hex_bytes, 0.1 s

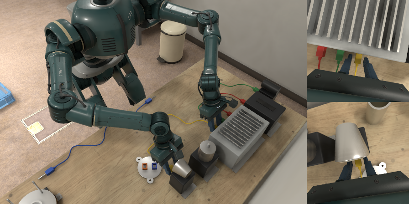R 88 820 402, 26 93 -26, -72 1 -70, 33. L 276 819 587, 26 93 -26, -73 1 -69, 34. Base. Camera 1653, 2 75 66, 100 -2 0

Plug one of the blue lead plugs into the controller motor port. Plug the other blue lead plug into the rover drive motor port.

800800800800800800B15800800800800800800B15800800800
